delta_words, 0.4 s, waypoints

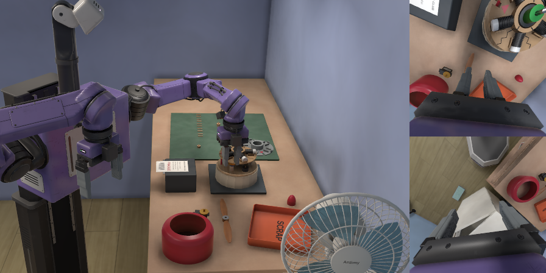R -230 665 1044, 0 100 0, 57 0 82, 94. L 112 842 1475, -1 100 0, 96 1 27, 30. Base. Camera 1803, 1 45 89, 100 -3 0

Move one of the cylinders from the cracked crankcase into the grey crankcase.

R right 0 L right 50 up 3 away 94 ccw 4 B500500500
